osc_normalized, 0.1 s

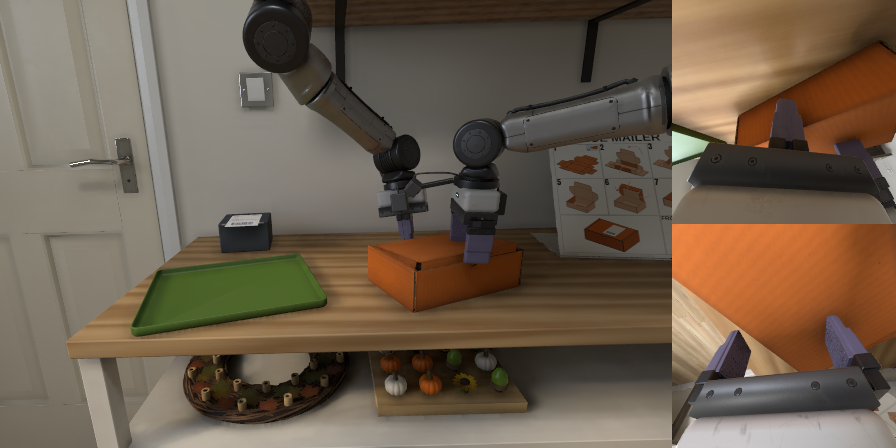R 230 12 90, 7 3 -100, 99 -9 6, 94. L 355 92 65, -23 -11 -97, -31 -94 18, 0. Base. Camera -381 241 288, 97 0 -25, -1 -100 -3

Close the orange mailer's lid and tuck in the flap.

[0.004, 0.001, -0.005, -0.024, 0.045, -0.001, -0.99, 0.000, 0.000, 0.000, 0.000, 0.000, 0.000, 1.00, 0.000, 0.000, 0.000]
